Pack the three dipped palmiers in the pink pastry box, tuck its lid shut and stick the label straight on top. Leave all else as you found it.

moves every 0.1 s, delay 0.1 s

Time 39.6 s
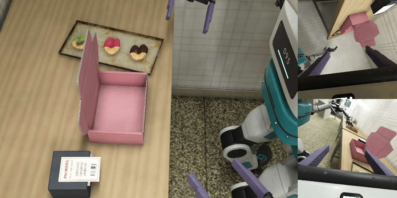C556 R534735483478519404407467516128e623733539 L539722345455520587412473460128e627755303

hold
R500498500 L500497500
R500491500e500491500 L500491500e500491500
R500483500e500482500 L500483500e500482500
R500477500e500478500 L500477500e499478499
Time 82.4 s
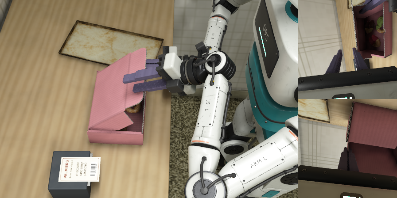C556 R480744445400506505496501400002e572735513 L489715405417552520552585497037e530699320

L500532503e507514497
R499499499 L494529503e507512495
L497513502501501499500
L504500502
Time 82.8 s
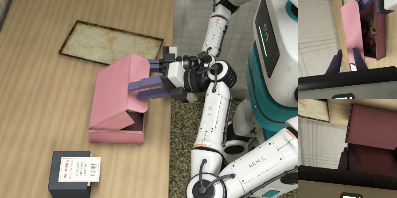C556 R480744445400505504496501400002e572735513 L489725406417552519552585496040e532703319

L504497500
hold
hold
hold
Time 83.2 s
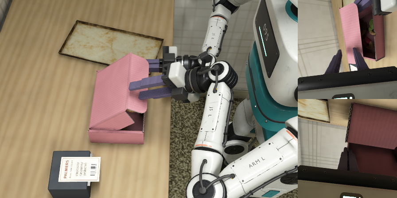C556 R480744445400506505496501400002e571735513 L490724406417552520552585496040e532702320

hold
R500500499501500499514
hold
hold
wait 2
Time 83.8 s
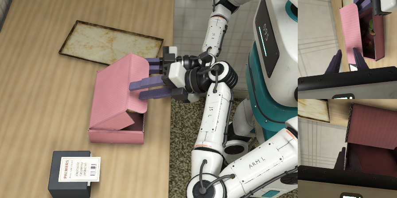C556 R480744445400507504496502400016e571735513 L490724406417552520553585496040e532702320

hold
R509499500 L499501500
R526497500e510500506 L501500501
R536495504500501498495e514500509
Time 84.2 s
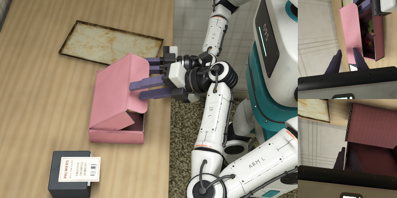C556 R483743445400507504496502400016e573735514 L491724406417552520553585496040e532702320

R535493512500503496500e515500509 L500501501501499500500
R520491520501506492490e508499506
R500489527502510488500e496498501
R485490527502509485495e485495498 L499501500
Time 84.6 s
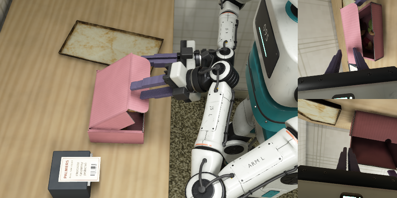C556 R494740451402516511490504401003e576734517 L491724406417552520553585497041e532703321

R477492519502505483500e477492498 L500503499
R474494509503500482500e472491497 L501505499
R473496501503495482500e471488497 L502506499
R473497497502493483500e471486497 L502506499
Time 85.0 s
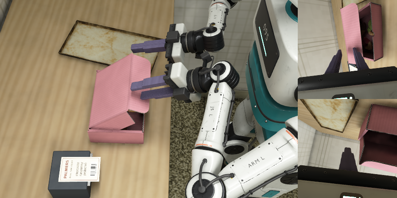C556 R484736458410540516487511401000e565730516 L492725406417552520553585498040e532704320

R474497496501493483500e471484496 L502505499
R474498496502493482500 L502505499
R474497496502492482500 L502505499
R475498494501491483500 L501506499
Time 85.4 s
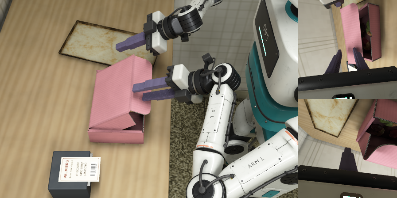C556 R472735457422562509502516401000e552723513 L493727406417552520553585498040e533705320

R476500490502489485500 L501505500
R480503484502487488500 L501504500
R484506477502484492500
R487509473502482496500
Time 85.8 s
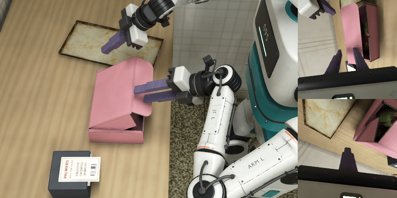C556 R463735451436577498522516404000e543717508 L494729406417552520553585498040e533706320

R489511471501481498500
R489511471501481498500
R489510470501481498500
R490511470501481499500
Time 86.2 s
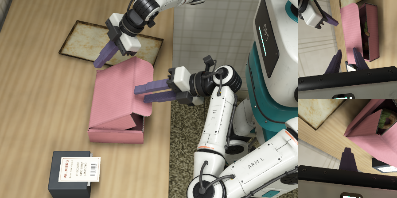C556 R457740439443580482550517415000e539716503 L494729406417552520553585498041e533706320

R491511471501481499500
R491511472502481498500
R490510471502481498500
R490511471501482498500
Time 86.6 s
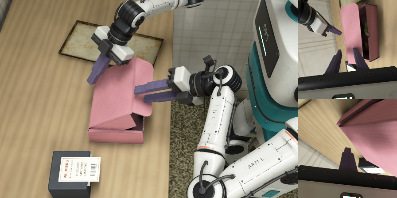C556 R453745426452582469572517433000e534713496 L494729406417552520553585498041e533706320

R490512472501482498500
R491516474501486499500
R490521478501493500500
R495522484500497500500
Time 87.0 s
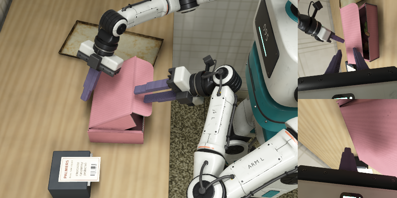C556 R449751414463584460586515452000e530711486 L494729406417552520553585498041e533706320

R504518490
R507513495 L497504500
L494510500
L491517500
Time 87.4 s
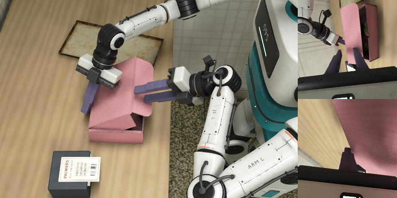C556 R449757410463584460587516453000e531713485 L493730406417552520553585498041e534706320

L489521500
L490521500
L494522500
L496520500
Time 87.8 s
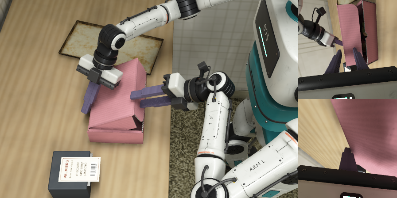C556 R449757410463584460587516453000e531713485 L490738406417552520553585498041e536709319

L499519500e503505499
L501517499
L501515499
L501511499
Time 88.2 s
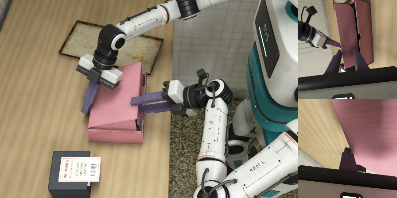C556 R449757410463584460587516453000e531714485 L491745406417552520553585498041e537712318

hold
hold
hold
L513496497
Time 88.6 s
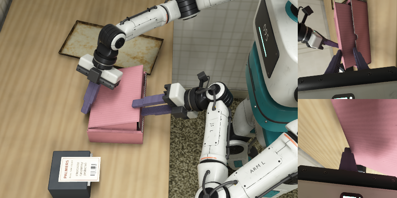C556 R449757410463584460587516453000e531714485 L492747406417552520553585498041e538712318

R503500501 L526490491499499502495
R507486507500500501500 L519488475499496506500
R512471516498500502500 L503487456498493511493e514493472
R522472525495498503500 L493488446498492513500
